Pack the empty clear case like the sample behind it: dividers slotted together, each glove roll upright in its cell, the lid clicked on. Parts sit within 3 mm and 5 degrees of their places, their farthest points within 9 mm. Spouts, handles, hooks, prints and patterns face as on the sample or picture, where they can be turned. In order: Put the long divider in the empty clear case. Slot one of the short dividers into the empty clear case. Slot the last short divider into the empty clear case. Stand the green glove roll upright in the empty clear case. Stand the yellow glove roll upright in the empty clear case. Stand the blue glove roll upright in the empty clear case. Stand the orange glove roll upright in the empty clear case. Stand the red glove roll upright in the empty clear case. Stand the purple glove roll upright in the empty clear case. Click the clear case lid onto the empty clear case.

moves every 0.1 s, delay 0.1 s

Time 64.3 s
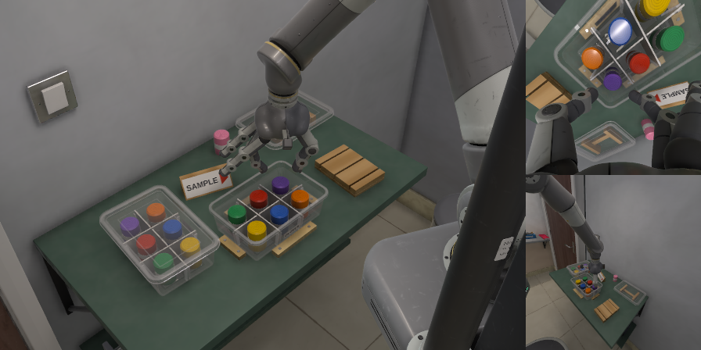C543 R504706487498600503400498492054t500461676i530623658m500538678r470623658e559568436

R500484505498495498500i500503497
R500495503499497499500i500502498
hold
Ri500503498
hold
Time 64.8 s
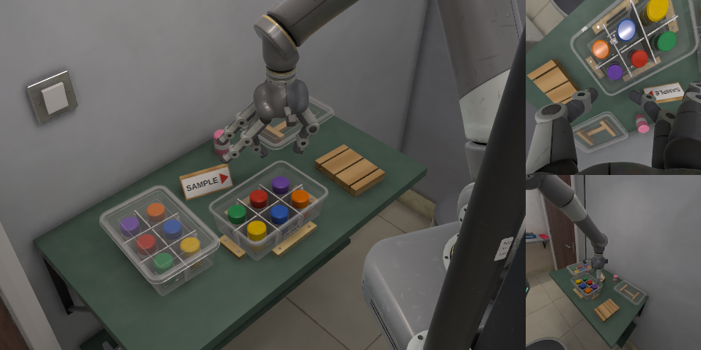C543 R504700489500600500401500485054t500461676i530623659m500538678r470624657e560568436

Ri500502498
Rt500504500m500495500
R497503497t500505500m500494500
R493508492500500499500t500505500
R486515485t500505500m500494500
